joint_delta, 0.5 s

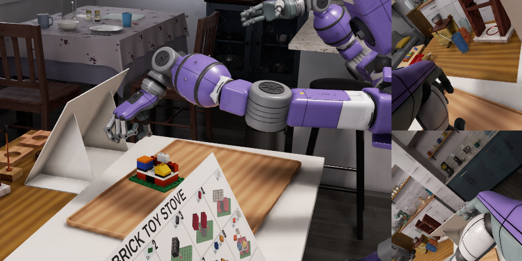R joints 77 72 2 115 -82 62 -91, 496 -248 417, 28 94 -21, 94 -31 -12, 96, tips 15 -12 123, 21 106 124, 4 106 125, -13 107 122. L joints 125 30 -80 57 51 -88 69, 719 282 155, -1 -1 -100, -71 -70 1, 30, tips 15 -16 107, 16 -78 107, 6 -44 74, -10 -40 66. Torso joints 323. Base. Camera 190 1570 680, 25 -91 -33, -96 -28 3

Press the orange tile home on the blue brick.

done
